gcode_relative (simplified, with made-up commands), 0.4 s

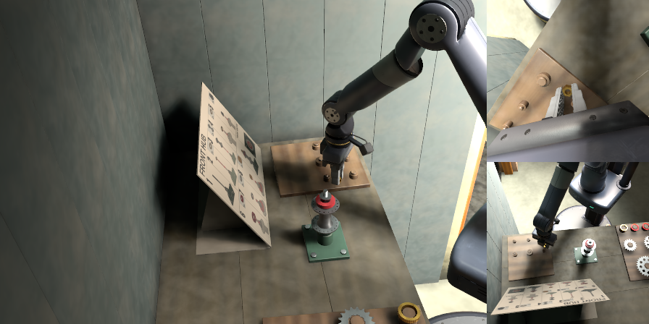R 528 38 827, 1 -1 -100, -25 97 -1, 17. Camera -61 926 1727, 58 -54 -62, -73 -68 -9

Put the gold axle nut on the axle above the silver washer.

G91 G1 X-0.4 Y0.8 Z34.4 A0.0 B0.0 C0.0 S13.3
